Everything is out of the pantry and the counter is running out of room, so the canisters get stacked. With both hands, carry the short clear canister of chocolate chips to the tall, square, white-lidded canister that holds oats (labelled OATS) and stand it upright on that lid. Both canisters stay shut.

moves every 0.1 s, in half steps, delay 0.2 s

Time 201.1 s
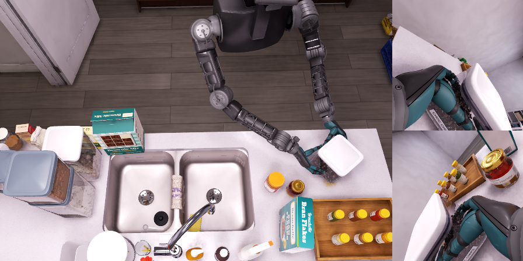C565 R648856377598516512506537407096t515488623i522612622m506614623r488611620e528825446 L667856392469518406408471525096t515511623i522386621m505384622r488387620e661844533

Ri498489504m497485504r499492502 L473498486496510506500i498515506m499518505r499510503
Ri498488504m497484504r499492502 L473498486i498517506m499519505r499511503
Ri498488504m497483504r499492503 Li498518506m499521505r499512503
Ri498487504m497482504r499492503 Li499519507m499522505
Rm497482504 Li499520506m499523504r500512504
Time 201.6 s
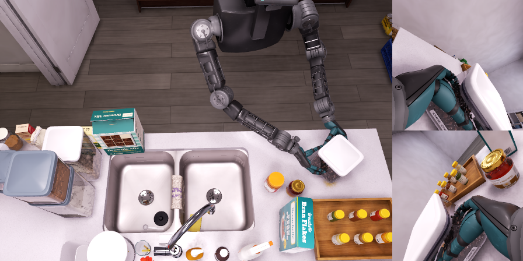C565 R648856376598517511505536407096t515488623i522609623m505611624r488609621e528825447 L668856392470518406407471524096t515513623i521388622m504386623r487390620e661845532

Rt500506501i498491503m497486503r499495502 Lt502491503i499517506m499519504r500510503
Rt500516501i499496501m499494501r499498500 Lt501489503i500511504m500511502r500505502
R523494535t500514502i499492502r500499500 L465498483494512507500t500489503i500508503m500508502r500503501
R523494535504490494500t500510503i499489504e498484486 L465496483m500508502r500503501
R523492534504490494500e497482484 L468496484494512505500i500510504
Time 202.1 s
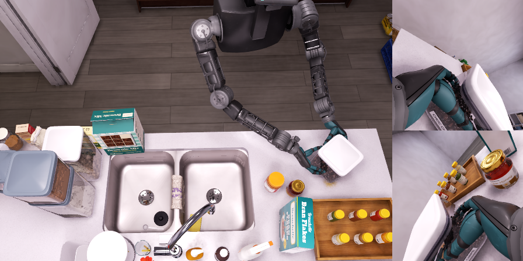C565 R648856377598517511505536407096t515492623i522610623m505612624r488609621e528825447 L668856392471518406407472523096t515513623i521389622m504387624r487390621e661845533

Re499484485
R524490533504490494500 L469496486
R526490532 L468494484494510505500
R527488534e502484486
R527482534 L468488484
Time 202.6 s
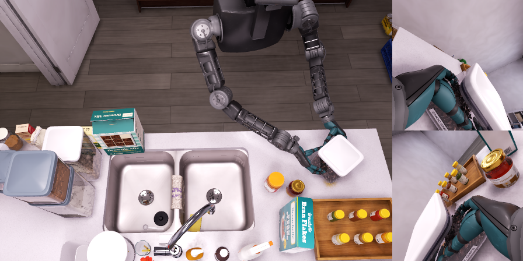C565 R648855377598515512506535407096t514495625i522612622m505615622r488612620e527825446 L667856392470518406407472524096t514510623i521386620m504383622r487387619e660845532

R526474532 L468480484495512503500
R526462532e493486486 L467468482
R526448532e489484481 L467454482
R517428527501492493500e478486482 L459436479494514505500
R506412526500494491500e469492486 L451420477494516505500
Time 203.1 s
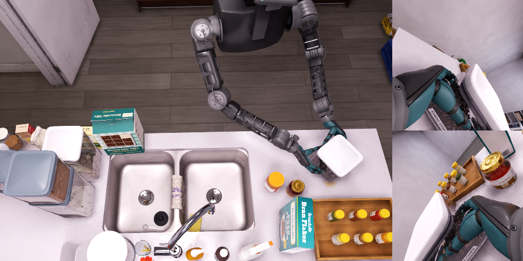C565 R647853377598516511505537407096t514496625i520613621m503616622r486613620e525825445 L665854392470517406407472525096t513509624i521385620m503382622r486385619e661845532

R491402524498496492500e459498488 L437410474493518503500
R481400520498496492500e455500488 L426408471493520503500
R470400516498498492500e452498487 L415410469493524503500
R464404513500498491500i502484506 L409412468495526504500
R459408513500500491500 L407418467495526504500e516484440
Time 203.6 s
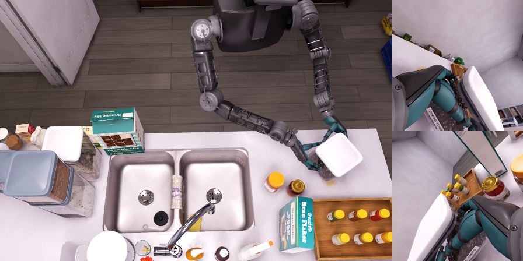C565 R638836376598517504498537407096t514500626i519614621m502616622r487612620e516826444 L657836389465517408409472529096t514505625i521386621m503382622r486385619e666842527

R457414512498500492500 L402420466494526505500e509486436
R455416508498500490500 L400424466494526505500
R452418507498500490500e462500500 L395426465495528504500
R450422506498500492500 L393430466495528504500
R449424504498500492500 L393430466495528504500
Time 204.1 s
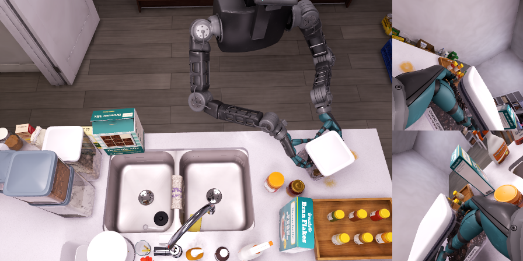C565 R620818373598517493487536408096t514500626i519614620m502617622r487613619e503827443 L640818383455517412412472539096t514505625i521386620m503382622r486385619e669839514

R448426502498500492500 L392432467494528505500e478486426
R447428501498502492500 L389434466494530505500e478480424
R447430501498502492500 L389436466495530504500e472480427
R447432501498502490500 L387438467495530504500e465478426
R451436499498500490500 L391442470496528506500e466478432
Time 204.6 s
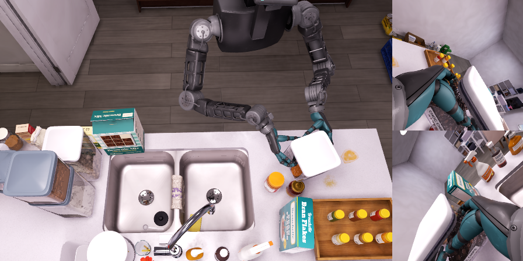C565 R600803369596517480475536410096t514500626i519614620m502617622r487613619e491826443 L621803376444517419418472550096t514505625i521386620m503382622r486385619e665836497

R461444501498498492500 L401452474496526506500
R479456503498494492500 L417460479496524506500
R494466505497492493500 L431470486495522504500
R511476508497490493500 L447482492
hold
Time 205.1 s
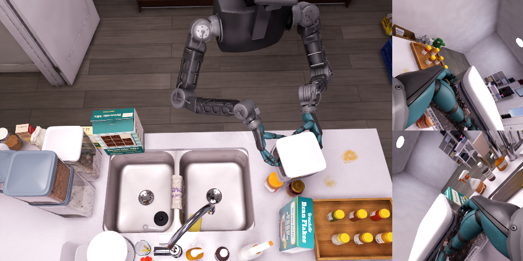C565 R583792365594516470466536413096t514500626i519614620m502617622r487613619e482823443 L605792371436517425424472559096t514505625i521386620m503382622r486385619e658831482

L466494498
hold
hold
R530486512 L466492498
R530478512e503486496 L466482498e496488497
R530462512e503470496 L466466498e496472497
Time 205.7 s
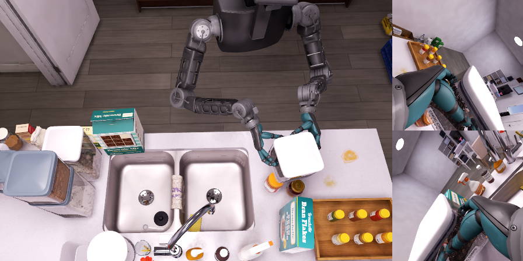C565 R581791365594517469465536414096t514500626i519614620m502617622r487613619e481822443 L603791370435517426425472560096t514505625i521385620m503382622r486385619e657831480

R530444512e505456496 L466450498e496456497
R530434512e508450494 L468440497e495452494
R530432512e510450493 L467436500e494450492
R532438511e509454496 L467442500e495452494
R532440511e509456496 L466446498e494454496
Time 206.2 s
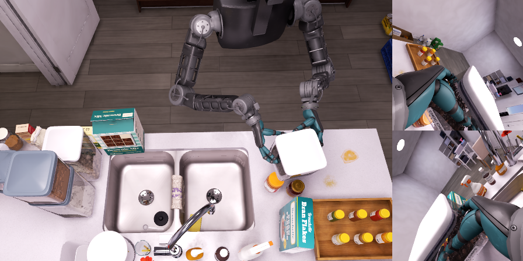C565 R581781365594517469465536414096t514500626i519614620m502617622r487613619e480815443 L603782370435517426425472560096t514505625i521386620m503382622r486385619e657823480

R530446512e508456498 L468450497e495456498
R530444512e506456499 L466448498e495456498
R530446512e506456499 L467450500e495456498
R530444512e508456498 L467450500e495456498
R530450512e507458501 L468454497e496458500
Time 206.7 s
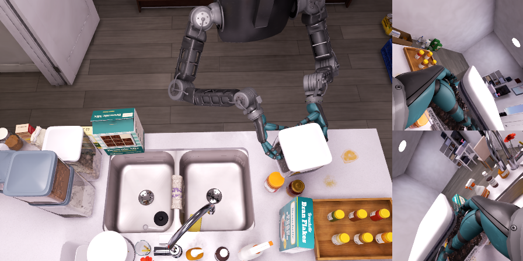C565 R581769365594517469465536414096t514500626i519614620m502617622r487613619e480803442 L603770370435517426425472560096t514505625i521385620m503382622r486385619e657811479

R530460512e504464505 L468464497e495462504
R530476512
hold
hold
hold
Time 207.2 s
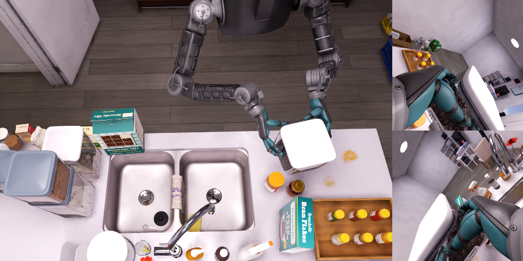C565 R581762365594517469465536414096t514500626i519614620m502617622r487613619e480793443 L603763370435517426425472560096t514505625i521385620m503382622r486385619e657802480

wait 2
B500500497
B500500488
R530488512 B500500475
B500500460
B500500447
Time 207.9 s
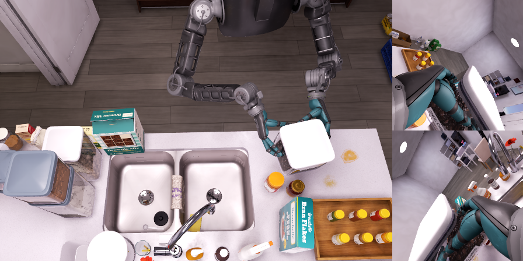C565 R580762365593517468464536414096t514500626i519614620m502617622r487613619e479794444 L601763370434517427425472560096t514505625i521385620m503382622r486385619e656802479

B500500437
B500500429
B500500422
B500500418
B500500417
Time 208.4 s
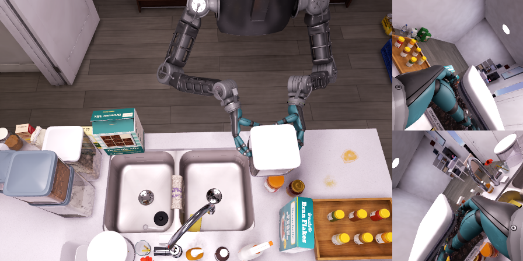C565 R550762364586517451449536422096t514500626i519614620m502617622r487613619e466794460 L572763365422517440438472573096t514505625i521385620m503382622r486385619e646802463

B500500419
B500500422
B500500429
B500500438
B500499449
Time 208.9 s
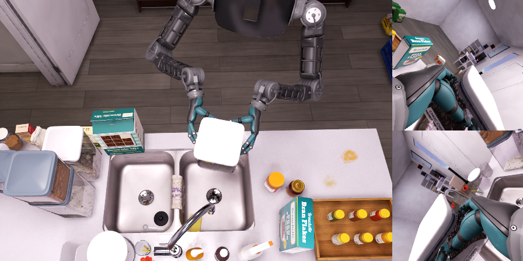C565 R506762374569517429429536440096t514500626i519614620m502617622r487613619e452794490 L527763369408517464461472588096t514505625i521385620m503382622r486385619e626802441

B500499461
B500500475
hold
hold
hold
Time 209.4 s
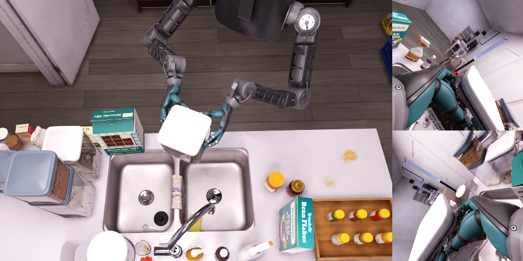C565 R481762386556517419420536452096t514500626i519614620m502617622r487613619e447794509 L501763377404517480476472593096t514505625i521385620m503382622r486385619e611802432

hold
hold
B502501497
B508504488
B517509474
B527515460
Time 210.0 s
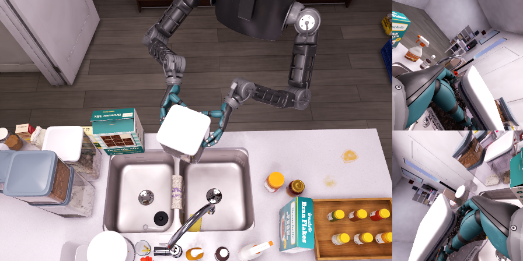C565 R481762386556517419420536453096t514500626i519614620m502617622r487613619e447794509 L501763377403517480476472593096t514505625i521385620m503382622r486385619e610802432

B536520447
B543525437
B548531428
B550536422
B551540418
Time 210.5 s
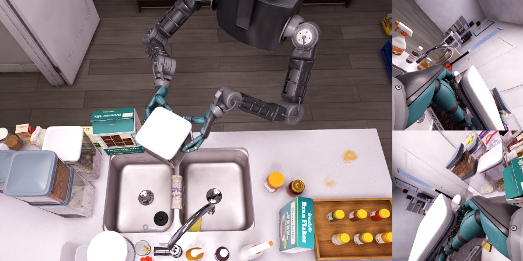C565 R462762383543517411414536464096t514500626i519614620m502617622r487613619e447794510 L481763371402517494489472595096t514505625i521385620m503382622r486385619e597802410

B549544417
B546546418
B541545423
B534543430
B527538439
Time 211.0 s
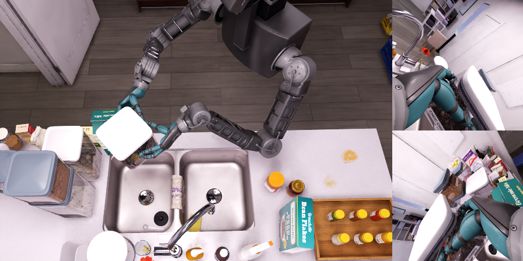C565 R432762384517516403407536490096t514500626i519614620m502617622r487613619e452794510 L447763367404517522516472595096t514505625i521385620m503382622r486385619e569802372

B521532450
B515524462
B508516476
hold
hold
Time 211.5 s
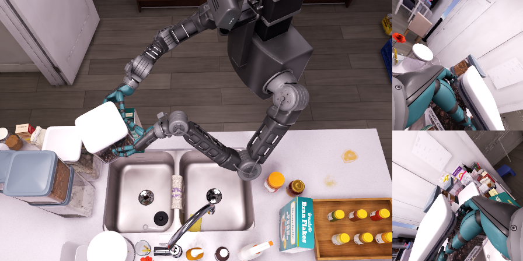C565 R416762389497516401407536508096t514500626i519614620m502617622r487613619e461794509 L427763370410517540535472589096t514505625i521385620m503382622r486385619e548802351

hold
hold
hold
hold
R519488475 L489492532
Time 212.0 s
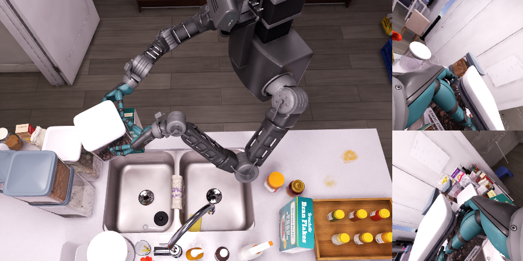C565 R415762390496517401407536510096t514500626i519614620m502617622r487613619e462794509 L426763371411517542536472589096t514505625i521385620m503382622r486385619e547802349

R510488480 L480492538
R497486488492484502500 L469490546
R479484499490482502500 L451488556503512507500
R465482505491482504500 L438486565503510507500e450488535
R448482507489482505500 L422488568502508508500e440470524
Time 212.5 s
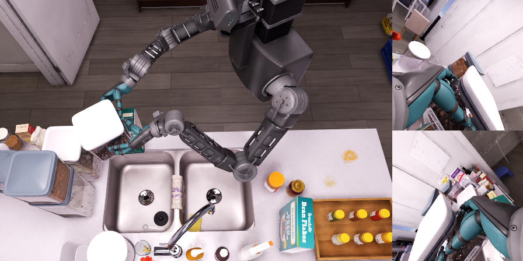C565 R413762392497517401407536509096t514500626i519614620m502617622r487613619e462793510 L424763372411517542536472589096t514505625i521385620m503382622r486385619e545802350

R436482506489482505500 L410486567502508510500e435450508
R430484498489482505500 L401488558502510510500e436442506
R429484489 L400490550502512510500e437450521
R428490479491484504500 L398492537502512508500e441458534
R428492470 L399494530e442460541
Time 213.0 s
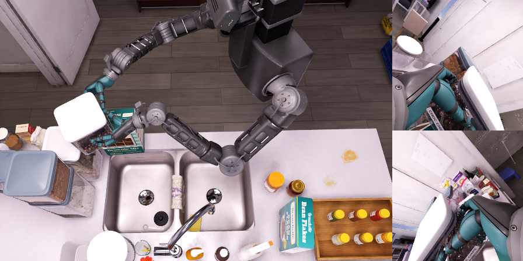C565 R394761399500514401406533505096t514500626i519614620m502617622r487613619e459788515 L405762379409515538534475591096t514505625i521385620m503382622r486384618e532794354

R428492461491486504500 L399494521503512507500e444454542
R430494455 L399498517502512508500e446450541
R431498453 L401502516e448444544
R438506454493488503500 L407508518e450438544
R455514457 L426516522e460442532
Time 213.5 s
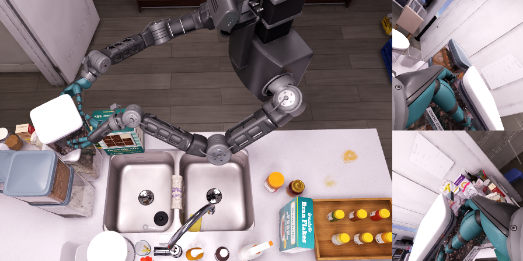C565 R372762397501513401405532503096t515500626i519614620m502617622r487613619e454780508 L383763377408513537534477591096t514505625i521386620m503382622r486385619e519783361

R477522460 L447524527e473456522
R499522465 L468522531e484474514
R510514469 L478514533e490482511
R516504468 L485504534e494488507
R518500467 L487500533e494488505
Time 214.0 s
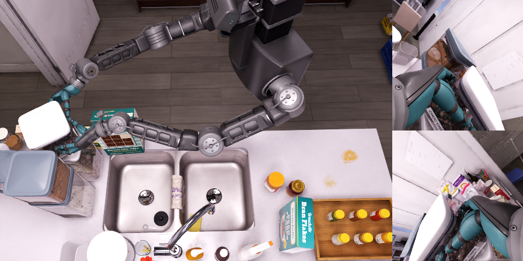C565 R360769394501512401405531503096t515500626i519614621m502617622r487613619e452776497 L371771374408513537534477591096t514506625i521386620m503382622r486385619e511773367

R520498468 L488500535e496492506
R519500471 L488498536e494490505
L489498538503514505500
hold
L489492538
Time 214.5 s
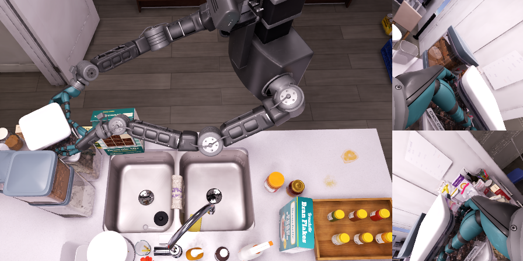C565 R359772394501512401405530502096t515500626i520613621m504616622r488612620e452777497 L371774374408513537534477591096t514506624i521386621m503382622r486386619e511771366

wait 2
R521496475t500499500i500486505 L492492535t500499501i500506503m501507502r501504502
R518498476496488497500t500494498i501489504m500489503 L493492532504512503500t500501500i500499500m500500501r500500501e496490502
R513500481t500490497i501492503m500490503r499495502 L494494525504510503500t500502499m500501500r500501500e497490499
R508502485498490496500t501489497i501494503m500491503 L496496515503508501500t500503499i500502501m500502501r500502501
R505502491498492496500i500493503m500490503r499495502 L498498505
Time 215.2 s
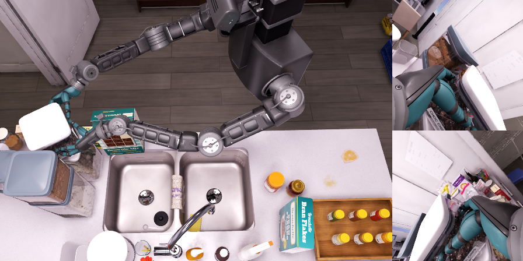C565 R359772394501512401405530502096t515499626i521612621m504615622r488612620e452777496 L371774374408512538535477591096t515506625i521384620m503380622r487383619e511771365

R503502496i500492503m500490503r499495502 L500498500503506501500
R500502500498494496500i500492503m500489503 L502498495503504501500i500504502m500505502r500504501
R497502504r499496501 L505498491r500504501
R497500508i500494502m499491502 L508500489500502500500m500503501
R499500512m499492501r500501500 L512502488m500501500r501500500
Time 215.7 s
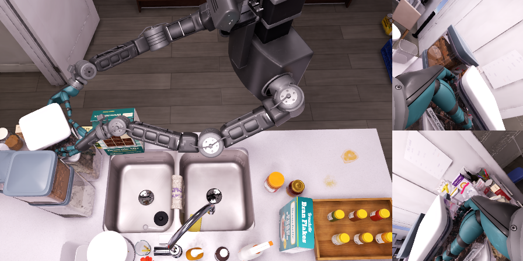C565 R358772395503512401405531501096t515488623i521607624m505609625r488607622e452776496 L371773373409512539535476590096t515509624i520385620m503381622r486384619e512770364

R498500514i500497501r500502499 L512502488t500502499i501500500m501502500r500501501
R499500516500500500500i500501500m500497500 L512500488t500503499i501503501m501506501r501503501
R499500516i500504499m500502500 L512500492i500504501m501507502r500505502
R502500514m500505499 L513502494i500503501m500507502r501505501
R510500517m500506499 L520500500r500503501
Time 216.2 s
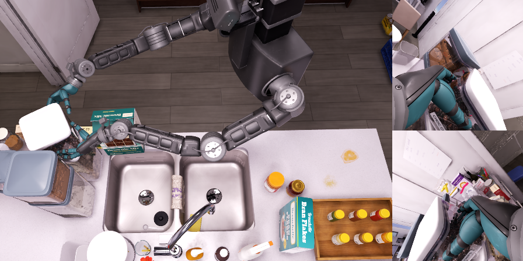C565 R357772398505512401405532499096t516488623i521602625m504600626r487606622e452776497 L373773370409512539536476590096t515510623i521390623m503386623r487388620e514772360

R519500526 L531500505i500498499m500503501
R534502539 L550500512e533526462
R550500545 L565500520502500499500r500501500e541530456
R564494552499500498500 L577494528e546540463
R574488554 L583490536
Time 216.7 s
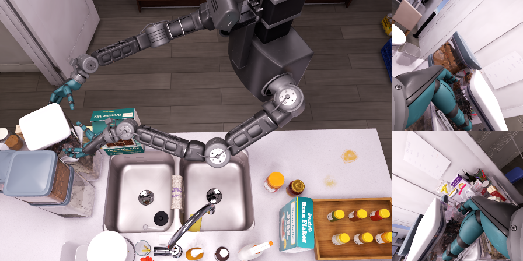C565 R360772404504512401405532500096t516488623i521605624m504606625r487606621e453779505 L380774371409512539536475590096t515512623i521398625m504393625r487392621e519776354

R579482555 L586484541
R578480552500498500500e530504587 L583478540
R571480546e528498578 L575480537
R561482540e524494566 L564482532
R547486529 L549488523
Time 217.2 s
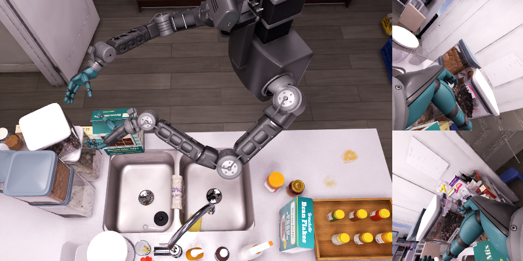C565 R378769417504512401405532500096t516488623i521605624m504606625r487606621e460784527 L400771380409513539535475590096t515512623i521398625m504394625r487393621e530785347

R532490520 L533490518
R514494511 L515494508
L506498504
hold
R499500498
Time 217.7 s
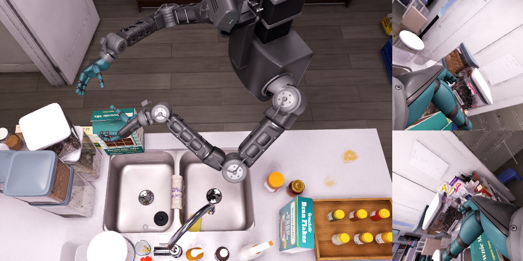C565 R388766424504512401405532500096t515488623i521605624m504606625r487606621e464784538 L411767385409512540536475590096t515512623i521398625m504394625r487393621e535788345

hold
hold
hold
hold
hold
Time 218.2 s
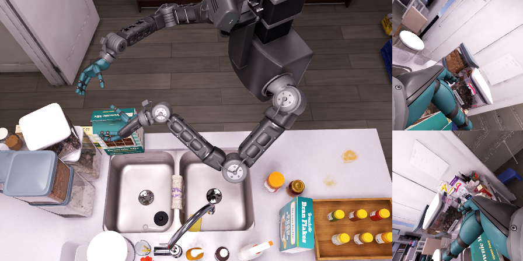C565 R388766424505512401405532499096t515488623i521605624m504606625r487606621e464784538 L411767385409512540536475590096t515512623i521398625m504394625r487393621e535788345

hold
hold
hold
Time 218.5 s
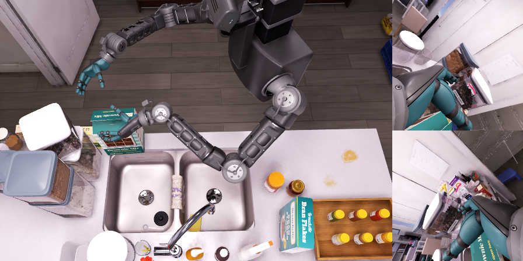C565 R388766424505512401405532499096t515488623i521605624m504606625r487606621e464784538 L411767385409512540536475590096t515512623i521398625m504394625r487393621e535788345

hold
hold
hold
hold
hold
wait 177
done
